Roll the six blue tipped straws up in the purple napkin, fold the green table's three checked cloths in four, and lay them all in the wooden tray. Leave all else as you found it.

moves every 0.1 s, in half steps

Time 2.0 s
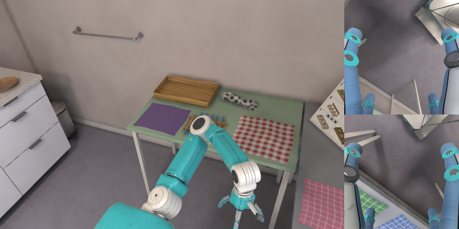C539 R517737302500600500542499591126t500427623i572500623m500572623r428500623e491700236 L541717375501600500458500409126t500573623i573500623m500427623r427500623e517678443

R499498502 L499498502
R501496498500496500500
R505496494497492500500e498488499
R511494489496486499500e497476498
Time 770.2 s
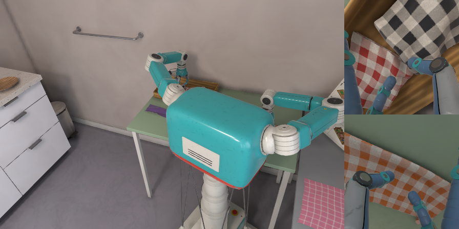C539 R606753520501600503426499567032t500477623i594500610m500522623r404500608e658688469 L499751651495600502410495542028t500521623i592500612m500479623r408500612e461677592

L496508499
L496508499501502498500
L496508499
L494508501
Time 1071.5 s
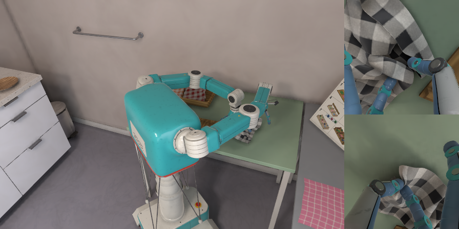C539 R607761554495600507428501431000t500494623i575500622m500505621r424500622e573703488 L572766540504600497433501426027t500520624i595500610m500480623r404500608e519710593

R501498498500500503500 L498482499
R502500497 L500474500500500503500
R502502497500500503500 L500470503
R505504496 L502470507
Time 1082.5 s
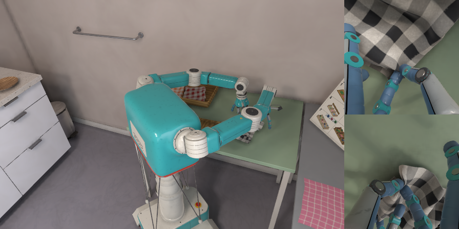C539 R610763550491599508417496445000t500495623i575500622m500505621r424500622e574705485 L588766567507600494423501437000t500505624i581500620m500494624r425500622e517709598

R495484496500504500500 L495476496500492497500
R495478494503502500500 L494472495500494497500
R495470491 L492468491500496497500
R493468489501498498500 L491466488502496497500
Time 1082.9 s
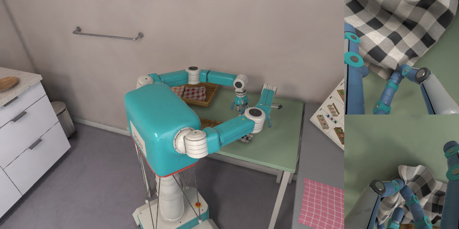C539 R609758548491599509416497446000t500495623i575500622m500505621r424500622e577703481 L587759566509599494426503433000t500505624i581500620m500494624r425500622e516707600

R492464491502498497500e516478472 L491464488
R492464491504498498500e515478474 L491464488503498500500
R492464491504498498500e512482474 L491464488504498498500
R492464491 L490464490
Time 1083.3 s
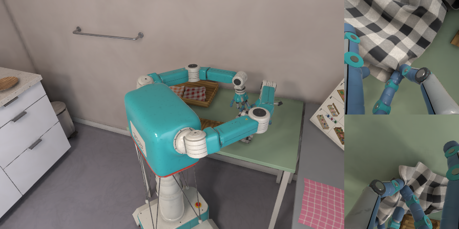C539 R607751547494599511417501445000t500495623i575500622m500505621r424500622e580699475 L585752564511599497427506432000t500505624i581500620m500495624r425500622e516704601

R492468491503498500500 L492468491502498497500
R493472492503498500500 L493470492
R495476494 L493478492503500500500
R495482496501500498500 L494484495
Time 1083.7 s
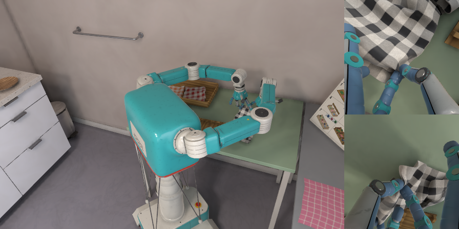C539 R606746545494599512417502444000t500495623i575500622m500505621r424500622e582696472 L584747562512599499428508431000t500505624i581500620m500495624r425500622e516701602

R497490498 L497490498
hold
hold
hold
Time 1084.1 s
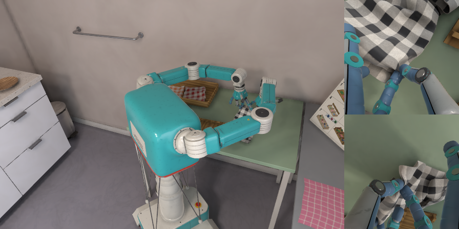C539 R606745545494599513417502444000t500495623i575500622m500505621r424500622e582696471 L584746562512599499428508431000t500505624i581500620m500495624r425500622e516700602

R498496499 L498496499501500498500
R495490496501500498500 L496490495
R493480492 L493480492501498498500
R491470488504500498500 L490470487502498497500
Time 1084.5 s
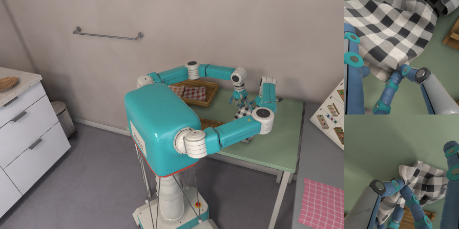C539 R605743544495599513417503444000t500495623i575500622m500505621r424500622e582695470 L583744561513599500428509431000t500505624i581500620m500495624r425500622e516699602

R488462486505500496500 L488464486505500496500e501474498
R488456483505500496500 L488456483505500496500
R486454482505500496500 L486452482505500496500
R485452481505498496500 L485452481505500496500
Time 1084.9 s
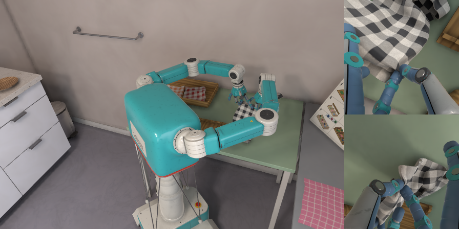C539 R603734541498598518417508444000t500495623i575500622m500505621r424500622e584691463 L581735558516599504429514431000t500505624i581500620m500495624r425500622e517693601

R485452481505500496500 L485452481505500496500
R485452483505502496500 L485450483506500495500
R485450486505502496500e500468477 L488450486506502495500
R486448489505504496500e499466482 L490450490505504496500e496466495
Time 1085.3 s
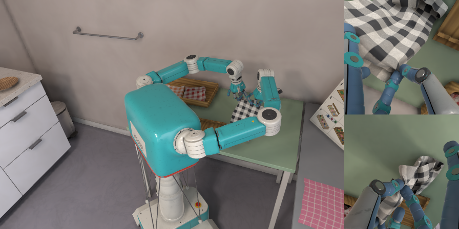C539 R600724538501598522417513446000t500495623i575500622m500505621r424500622e585686457 L578725554519598508429519433000t500505624i581500620m500495624r425500622e517688600

R486448489504504495500e499476484 L489448494505506496500e496466495
R487448490504506495500e498480486 L491446495505508494500e497470498
R488450493505508496500e497478488 L491450498504508495500e496474499
R488448496506508495500 L494448501505508496500
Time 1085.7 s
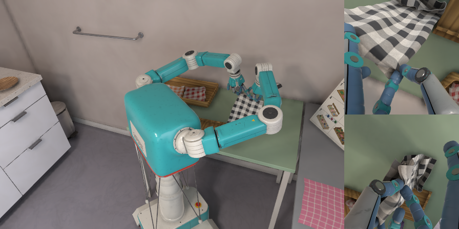C539 R598713536506597525415518451000t500495623i575500622m500505621r424500622e584680453 L577713554523597510426524438000t500505624i581500620m500495624r425500622e516681599

R488446496506510495500 L493448502506508495500
R488446493504510495500 L492446501506508495500
R486448495504508495500 L493446499506510495500
R488452496505508496500 L493452499504508495500e488464499
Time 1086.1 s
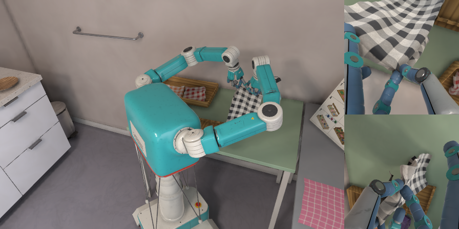C539 R595702535511595528413523457000t500495623i575500622m500505621r424500622e583675452 L576702554528595512423530444000t500505624i581500620m500495624r425500622e514674598

R491456495505508496500 L494458501504506495500e486458499
R491466495 L494466501504506498500e487466497
R492474497502504497500 L496474499e491482498
R497486498 L497486500501502498500e498494499
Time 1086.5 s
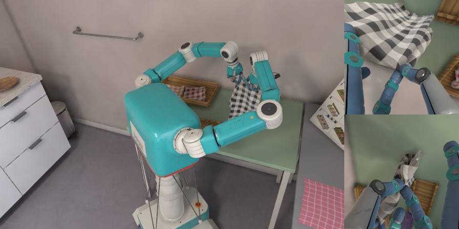C539 R594696535514594530411526462000t500495623i575500622m500505621r424500622e582671451 L575696555530595513421532447000t500505624i581500620m500495624r425500622e512667598

Le499500502
hold
hold
R497496500 L498494499
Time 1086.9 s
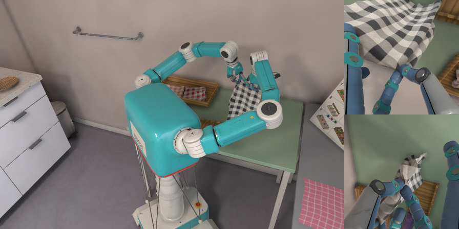C539 R594695535514594530411526462000t500495623i575500622m500505621r424500622e582671451 L575696555530594513421533448000t500505624i581500620m500495624r425500622e512667598

R497486500e504508508 L498484499e508508499
R497468500e508512516 L497468498e514510495
R498456499e505504519 L497458498e513500493
R497452498e504494518 L498452499501500498500e513494490
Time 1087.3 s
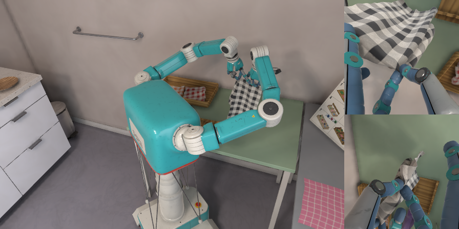C539 R594689535514594530411526462000t500495623i575500622m500505621r424500622e583672454 L575690555530594513421532447000t500505624i581500620m500495624r425500622e514668597

R496456499e501490516 L498454499e511492489
R498466499e502492514 L498466499e510496490
R500484500e500506513 L500486500e512514491
R500496500 Le508516493
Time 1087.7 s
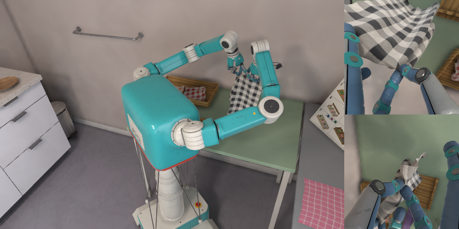C539 R594683535514594530411525461000t500495623i575500622m500505621r424500622e583671457 L575684555530594513421533448000t500505624i581500620m500495624r425500622e516668595

hold
hold
hold
hold
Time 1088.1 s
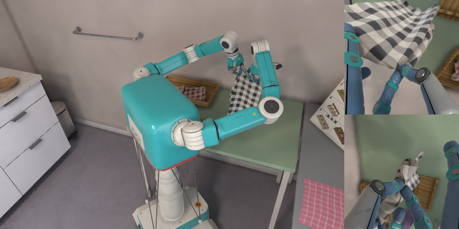C539 R594683535514594530411526462000t500495623i575500622m500505621r424500622e583671457 L575684555530594514421533448000t500505624i581500620m500495624r425500622e516669594

hold
hold
hold
hold
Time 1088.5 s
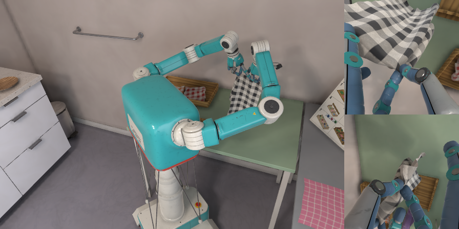C539 R594683535514594530411526462000t500495623i575500622m500505621r424500622e583671457 L575684555530594514421533448000t500505624i581500620m500495624r425500622e516668594

hold
hold
hold
hold
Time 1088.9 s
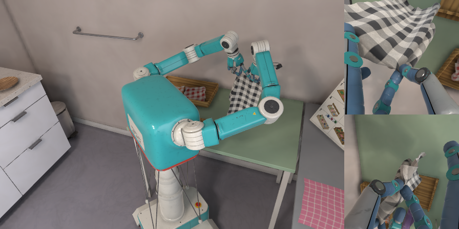C539 R594683535514594530411526462000t500495623i575500622m500505621r424500622e583671457 L575684555530594514421533448000t500505624i581500620m500495624r425500622e516668594

hold
hold
hold
hold
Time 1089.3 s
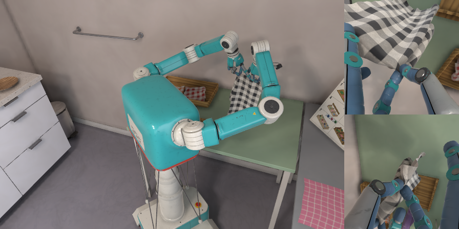C539 R594683535514594530411526462000t500495623i575500622m500505621r424500622e583671457 L575684555530594514421533448000t500505624i582500620m500495624r425500622e516668594

hold
hold
hold
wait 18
R492496501500502500500 L494496501500504500500
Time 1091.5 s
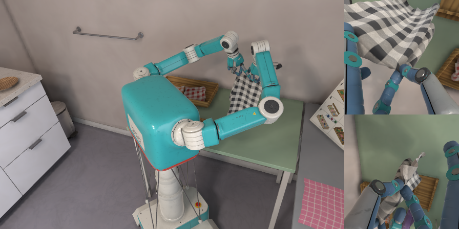C539 R594683535514594530411526462000t500495623i575500622m500505621r424500622e583671457 L575684555530594514421533448000t500505624i582500619m500495624r425500622e516668594

R484496501500506500500e500490497 L489496504499506502500e492494514
R476496502500510500500e498480493 L484496508499510502500e488492521
R470496502500514500500e497476490 L481496508499514502500e486492525
R466498501499516502500e494472495 L479498511499516502500e488498529
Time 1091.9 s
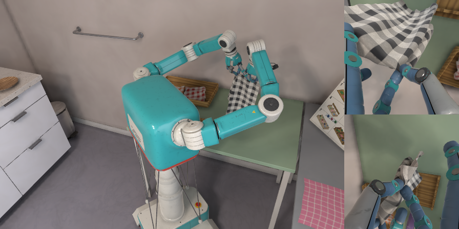C539 R590683535516594529409525468000t500495623i575500622m500505621r424500622e582668456 L572683556530595511417532454000t500505624i582500619m500495624r425500622e514667598

R462498503499516502500e492468497 L477496513499518502500e484498531
R461496505499518502500e490468500 L476496512499518502500e484498531
R460496502500518503500e492478507 L476496512500518503500e481494528
R460496502500518503500 L476496512500518503500e481494528
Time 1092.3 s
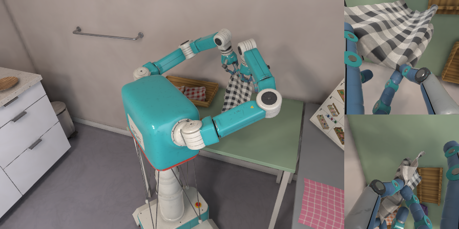C539 R582683536518595526405524480000t500495623i575500622m500505621r424500622e581661456 L568683559530595506411530465000t500505624i583500619m500495624r425500622e511666605

R462496503499518502500 L476496512499518502500e481496528
R462496503499518502500 L477496513499518502500e479494527
R459498504499518502500e490480513 L477498513499518502500e479496527
R462496503499518502500e487468507 L476496512499518502500e480496525
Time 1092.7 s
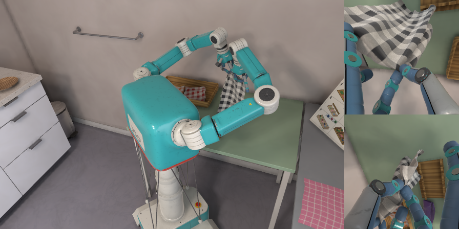C539 R574683537520595522403522494000t500495623i575500622m500505621r424500622e579658460 L563683562530596501407529478000t500505624i583500619m500495624r425500622e506665611

R462494503499516502500e487472510 L476496512499518502500e479496524
R465498503499516502500 L479498511499516502500e481496521
R468498503499514502500 L480496510500514503500e480492520
R476496502500512500500 L485496506500510503500e485492513
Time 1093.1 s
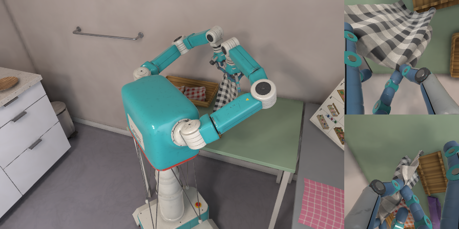C539 R566683538522596519402521505000t500495623i575500622m500505621r424500622e577654462 L559683565528596497404528489000t500505624i583500619m500494624r425500622e502664616

R482496501500508500500 L489496504499508502500e487492510
L493498502
R496498499
hold
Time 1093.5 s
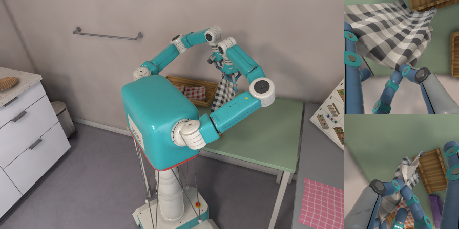C539 R564683538522596518403521509000t500495623i575500622m500505621r424500622e576653464 L557683566527596496404527492000t500505624i583500619m500494624r425500622e500663617

hold
hold
B500500504
B500500513
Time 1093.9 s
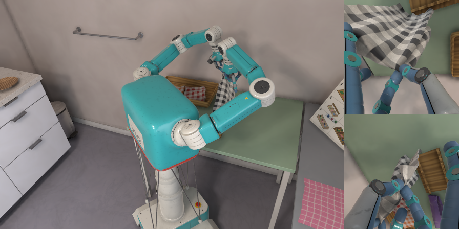C539 R564683539522596518403521509000t500495623i575500622m500505621r424500622e576653464 L557683566527596496404527492000t500505624i583500619m500494624r425500622e500663617

B500500524
L494496501 B500501535
R496496502 B500502543
B500503550
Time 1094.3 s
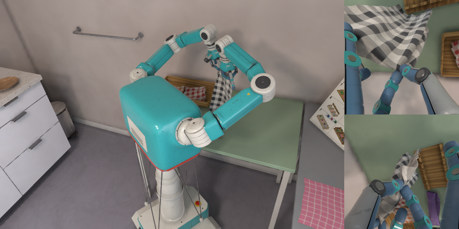C539 R560683547520596520402521499000t500495623i575500622m500505621r424500622e580653474 L551683573528596498405527483000t500505624i583500619m500495624r425500622e489663619

B500505557
B500507563
L497496500 B500509568
B500512571
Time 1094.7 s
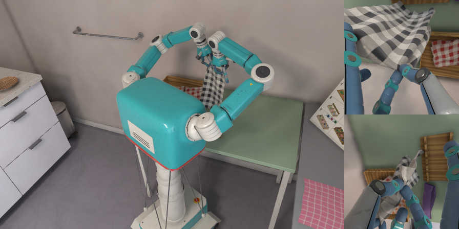C539 R551683563516596524404521480000t500495623i575500622m500505621r424500622e584653495 L537683587527596504410527465000t500505624i583500619m500495624r425500622e467663620

R499498502 B500514572
B499517569
B498520568
B497523570
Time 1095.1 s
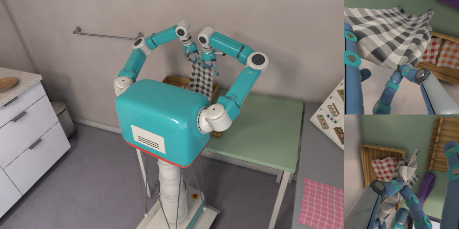C539 R539683578511596526410521461000t500495623i575500622m500505621r424500622e585653522 L520683599526596509419527447000t500504624i583500619m500495624r425500622e442663616

B497526570
B497529567
Lm500531475 B497532560
B497535554
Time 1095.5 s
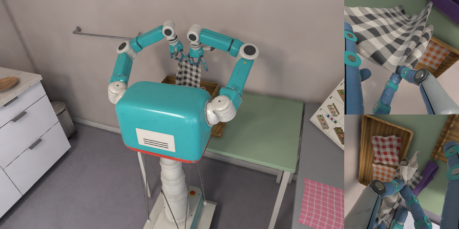C539 R521683592504596528422521441000t500495623i575500622m500505621r424500622e580653545 L497683608523596515434527430000t500502623i583500619m500493625r425500622e420663608

B497537551
B498539546
B500541545
B502542534
